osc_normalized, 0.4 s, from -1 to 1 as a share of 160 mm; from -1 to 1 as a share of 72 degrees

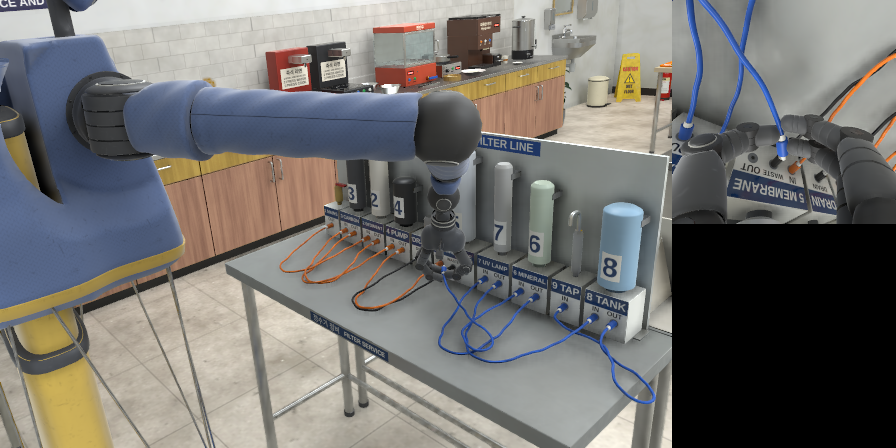R 786 -315 70, 18 22 -96, -57 82 8, 3, tips 0 -16 158, 15 5 160, -15 14 160. Camera -226 -1322 788, 52 77 -36, 81 -59 -8

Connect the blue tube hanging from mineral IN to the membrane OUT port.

[0.155, 0.030, -0.052, 0.032, 0.070, -0.410, 1.00, 0.000, 0.007, -0.003, 0.000, -0.007, -0.007, 0.000, -0.005, -0.006]
